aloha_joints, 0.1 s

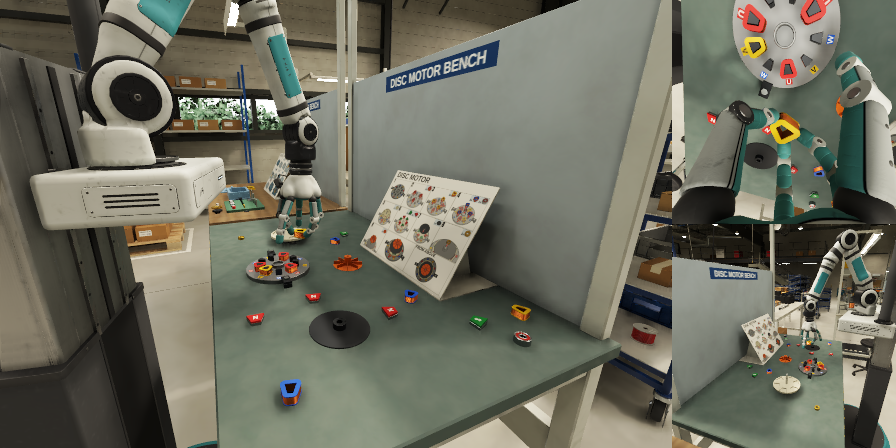R joints -34 22 136 -1 25 53, 347 189 145, -5 -4 -100, 95 -32 -3, 31, tips 0 -23 146, 89 -29 145, 13 20 146, -13 19 146, -88 -29 145. Torso joints 840. Base. Camera 297 -581 389, 18 94 -28, 98 -19 -1
[-0.586, 0.387, 2.378, -0.016, 0.438, 0.931, 0.19, 0.000, -0.023, 0.146, 0.089, -0.029, 0.145, 0.013, 0.020, 0.146, -0.013, 0.019, 0.146, -0.088, -0.029, 0.145, 0.840, 0.000, 0.000, 0.000]

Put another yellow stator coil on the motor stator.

[-0.585, 0.379, 2.386, -0.016, 0.434, 0.930, 0.10, 0.000, -0.012, 0.140, 0.089, -0.029, 0.145, 0.007, 0.010, 0.141, -0.007, 0.009, 0.141, -0.088, -0.029, 0.145, 0.840, 0.017, 0.014, 0.000]
